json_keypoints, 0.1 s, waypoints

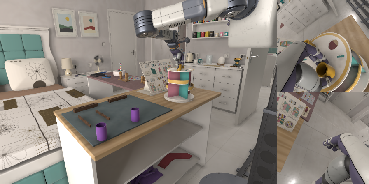R 370 -390 542, 0 0 -100, 100 0 0, 96, tips 15 -12 123, 21 106 124, 4 106 125, -13 107 122, -28 104 102. L 471 70 255, 0 -1 -100, -34 94 -1, 26, tips 15 -26 124, 24 -67 126, 6 -67 125, -10 -43 56, -22 -42 51. Base. Camera -324 876 403, 82 -49 -29, -51 -86 -3
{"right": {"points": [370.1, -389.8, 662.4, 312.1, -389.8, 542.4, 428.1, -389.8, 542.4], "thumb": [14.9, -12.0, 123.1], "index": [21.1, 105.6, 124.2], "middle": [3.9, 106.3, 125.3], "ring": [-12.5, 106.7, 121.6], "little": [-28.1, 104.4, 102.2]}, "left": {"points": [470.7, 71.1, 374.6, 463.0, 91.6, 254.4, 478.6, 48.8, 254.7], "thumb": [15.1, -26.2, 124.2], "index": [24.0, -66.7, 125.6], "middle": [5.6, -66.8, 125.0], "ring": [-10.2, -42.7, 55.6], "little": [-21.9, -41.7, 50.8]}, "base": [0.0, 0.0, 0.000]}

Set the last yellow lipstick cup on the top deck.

{"right": {"points": [370.3, -389.5, 662.9, 312.3, -389.5, 542.9, 428.3, -389.5, 542.8]}, "left": {"points": [470.7, 71.1, 371.2, 465.5, 84.7, 251.1, 476.0, 55.9, 251.3], "thumb": [16.7, -42.5, 119.6], "index": [22.1, -57.4, 122.4], "middle": [6.2, -58.9, 121.8], "ring": [-10.5, -42.1, 56.2], "little": [-21.2, -40.8, 51.5]}}
